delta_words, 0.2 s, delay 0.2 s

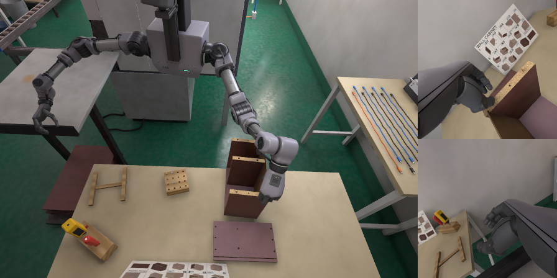R -804 869 723, 67 49 -56, -64 0 -77, 42, tips 15 18 125, 23 76 126, 5 76 125, -13 76 122, -34 76 109. L 236 789 331, 1 100 -1, 36 0 93, 15, tips 15 -33 124, 22 -63 126, 5 -62 125, -11 -40 66, -27 -38 59. Base. Camera 1855, 3 79 61, 100 -3 0

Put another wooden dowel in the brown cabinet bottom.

R left 2 up 1 away 3 tipaway 0 open 1t500500500i500500500m500500500r500500500l500500500 L left 3 down 22 away 3 tipaway 0 open 3t500503502i500500500m500500500r500500500l500500500 B500500500
